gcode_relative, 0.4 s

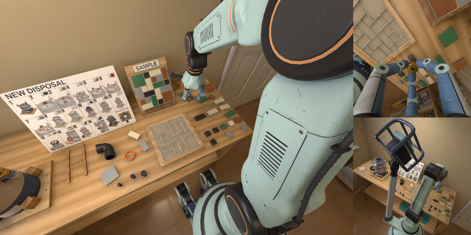R 401 -61 163, 1 0 -100, 40 -92 0, 19, tips 0 -17 146, 16 9 146, -16 9 146. Base. Camera 42 180 637, 50 -23 -83, -42 -91 0

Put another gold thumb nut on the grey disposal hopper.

G91 G1 X13.1 Y84.2 Z-38.3 A-0.3 B-0.2 C5.3 S4.1
